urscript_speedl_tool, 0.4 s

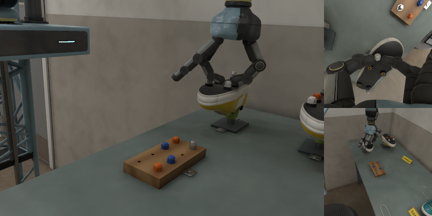R 170 132 662, 0 100 1, -99 0 16, 15, tips 0 -20 158, 30 125 157, 0 18 160, -30 123 159. Camera 1083, 2 30 96, 100 -6 0

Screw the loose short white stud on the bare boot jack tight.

speedl(in_tool([0.000, 0.000, -0.002, 0.00, 0.00, 0.04]), a=5)
rq_move(245)
set_thumb([0.000, 0.013, 0.000])
set_index([0.000, 0.000, 0.000])
set_middle([0.000, -0.013, 0.000])
set_ring([0.000, 0.000, 0.000])
